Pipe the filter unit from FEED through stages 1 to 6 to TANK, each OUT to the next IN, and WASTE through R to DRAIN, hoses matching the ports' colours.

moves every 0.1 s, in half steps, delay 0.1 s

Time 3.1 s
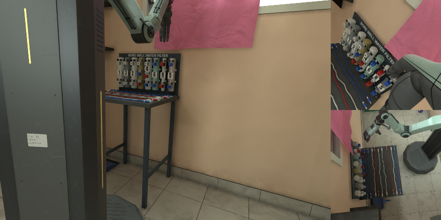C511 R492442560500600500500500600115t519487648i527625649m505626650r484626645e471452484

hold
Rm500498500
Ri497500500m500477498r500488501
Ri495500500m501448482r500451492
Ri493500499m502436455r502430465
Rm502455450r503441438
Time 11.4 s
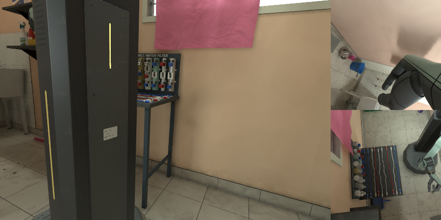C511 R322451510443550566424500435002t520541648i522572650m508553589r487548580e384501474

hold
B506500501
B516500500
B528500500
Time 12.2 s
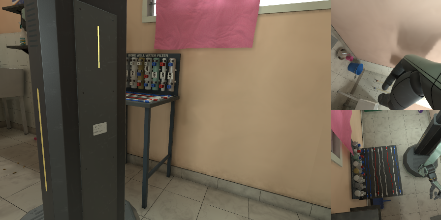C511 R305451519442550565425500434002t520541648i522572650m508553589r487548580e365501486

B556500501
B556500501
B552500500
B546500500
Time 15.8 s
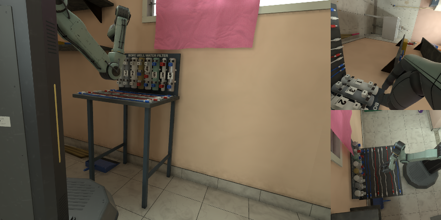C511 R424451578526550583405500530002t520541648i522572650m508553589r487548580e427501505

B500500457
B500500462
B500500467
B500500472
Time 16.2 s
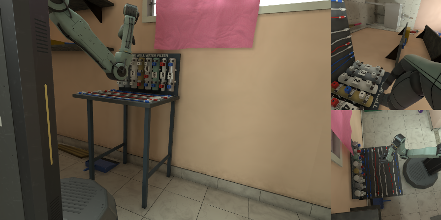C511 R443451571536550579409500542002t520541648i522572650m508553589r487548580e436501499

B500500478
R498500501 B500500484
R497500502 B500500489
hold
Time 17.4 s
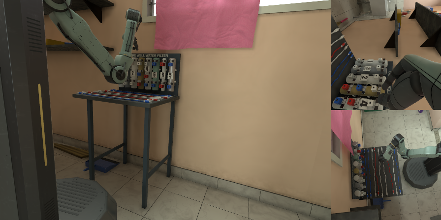C511 R443462574531568566424477560002t520541648i522572650m508553589r487548580e429508497

R447562540482524549500
R447564540483524547500
R447564540483524547500
R448566542481524548500
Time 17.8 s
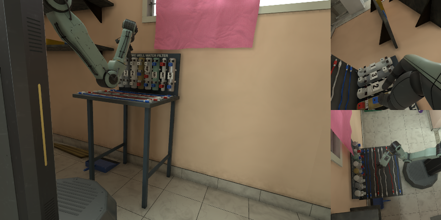C511 R430477582513585551448462576002t520541648i522572650m508553589r487548580e418514496

R448570542480526546500
R445572541479528544500
R442574543479528544500
R440576544478530542500
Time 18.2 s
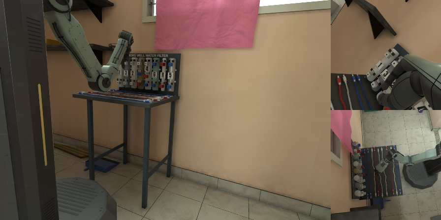C511 R417493591490593537479462590002t520541648i522572650m508553589r487548580e409518494

R439578547477532541500
R436582546476534539500
R436584546477534536500
R435586547477536536500
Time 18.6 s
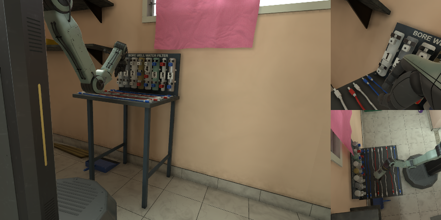C511 R403511600468592525512478597002t520541648i522572650m508553589r487548580e400521493

R432586546478536534500
R437580543481534527500
R460550527488522516500
R486516508
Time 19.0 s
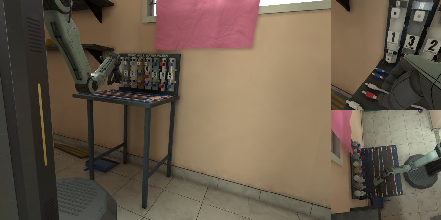C511 R388528609453586520539500592002t520541648i522572650m508553590r487548580e393522494

hold
hold
hold
hold
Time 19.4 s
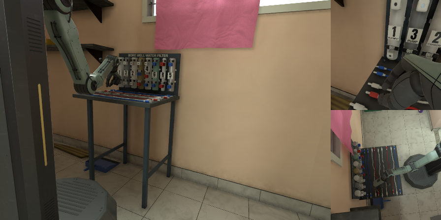C511 R388529610453586520540500592002t520541648i522572650m508553590r487548580e393522494

R497524511500502500500t500503500i500498500
R494546517t500505499i500496499
R495548512500502500500t502522492i503479492m500500497r500501497
R498536504t500500501i500500501m500500501r500501500
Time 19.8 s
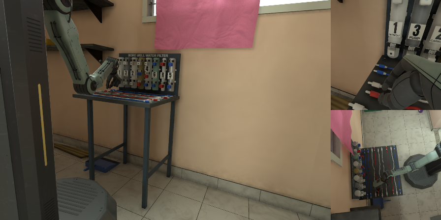C511 R387535612453586521541501591000t520545648i522568649m508552589r487548580e392522493

R492520502t501508497i501493497m500500499r500500499
R483508507t501504499i501497499m500500496r500500496
R468504512500494500500t500502500i500499500m500500496r500500496
R453504515500490500500m500500496r500500497
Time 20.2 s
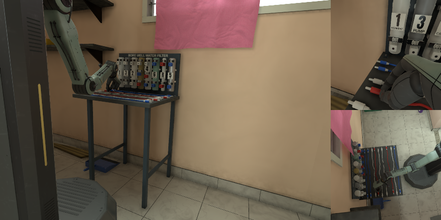C511 R385539613453586521541500591000t520550646i523563648m508553586r487549576e391522493

R447504517500488500500
R444506516500488500500i500499500
R444506516500488500500t500501500
R447506517500488500500
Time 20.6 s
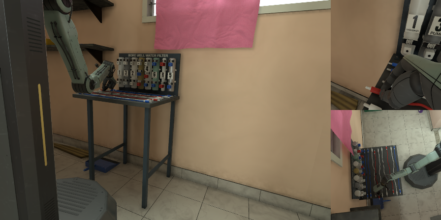C511 R374539617451586517533500595000t520550647i522564649m508553584r487549574e388520497

R457510513498488501500i500499500m500500499r500501499
R468512509498492501500m500500497r500501498
R478510506500496500500i500499500r500501497
R486506504t500499500i500500501
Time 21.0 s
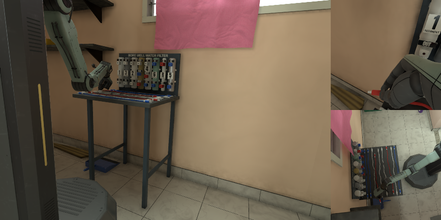C511 R365540619450586513526500597000t520550647i522564649m508553582r487550573e386519499

R494500501500498500500t499492501i499505501m500500503r500499507
Rm500500504r500499507
Rt500495501r500499506
Rm500500503r500500502
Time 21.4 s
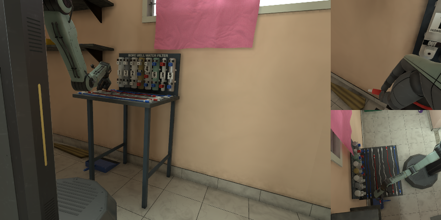C511 R364541619450586512525500597000t519543648i522568650m508553584r487549578e386518500

Rm500500503
Rt500501500r500500501
R500500500m500500503
hold
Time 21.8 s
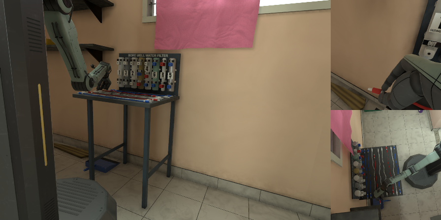C511 R364541619450586512525500597000t519543649i522569650m508553587r487549580e386518500

hold
hold
Rt500496500i500504500
R498498501499500498500t500493500i499507500
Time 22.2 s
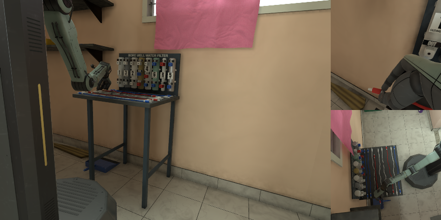C511 R364541619450586512525500597000t519543649i522569650m508553589r487549580e386518500

R490498503498502492500t500493500i499507500
R483500507496504486500
R480500509496506481500
R480502509495506480500
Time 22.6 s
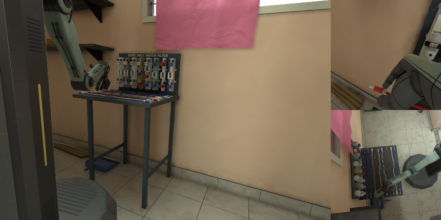C511 R362541620457589512527500596009t519536649i521576650m508553589r487549580e383517502

R487510505493506481500
R494516501495506484500
R497510499
R497504499500500496500
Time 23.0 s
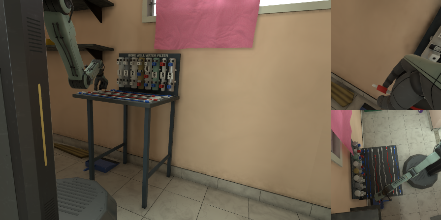C511 R360543621469594510531500595009t519536649i521576650m508553589r487549580e379516503

hold
R500500500500500500500
R503500501501502502500
R504498502502506508500
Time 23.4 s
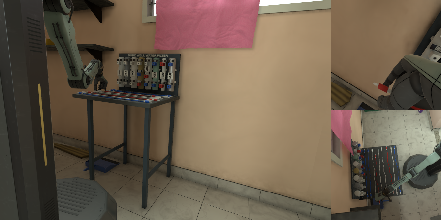C511 R360543621470595510531500595009t519536649i521576650m508553589r487549580e379516503

R502496503505510513500
R502496503506512515500
R504496502506512515500
R501498502503508510500
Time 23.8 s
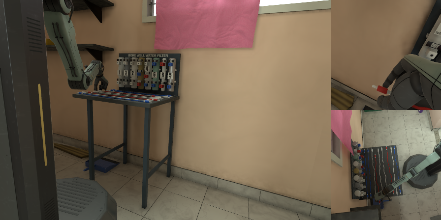C511 R360543622462591516538500592009t519536649i521576650m508553589r487549580e380517501

R500500500
hold
hold
Rt500504500i500497500
Rt500505500i500495500
